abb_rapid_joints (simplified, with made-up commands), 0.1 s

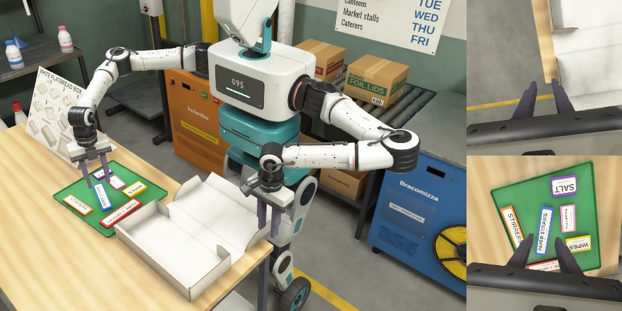R joints 92 46 -102 81 -87 80 143, 532 -303 900, 0 0 -100, -95 32 0, 51. L joints 102 71 -110 132 87 -81 -121, 332 281 922, 0 0 -100, -2 -100 0, 35. Torso joints 385. Base. Camera 988 764 1784, -59 -55 -59, -68 74 -2
T_ROB_R: MoveAbsJ [91.6,46.5,-101.9,81.1,-87.3,79.8,143.1], v10, fine, tool0;
T_ROB_R: g_MoveTo 50.7;
T_ROB_L: MoveAbsJ [101.9,71.1,-109.7,131.5,87.3,-81.1,-121.4], v10, fine, tool0;
T_ROB_L: g_MoveTo 35.0;
Set_torso [385.3];
Set_base [0.0,0.0,0.0];

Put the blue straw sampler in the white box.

T_ROB_R: MoveAbsJ [90.1,46.0,-102.1,80.1,-88.0,78.1,142.6], v60, fine, tool0;
T_ROB_L: MoveAbsJ [101.9,71.0,-109.7,131.5,87.3,-81.1,-121.4], v10, fine, tool0;
Set_base [0.1,0.0,0.0];
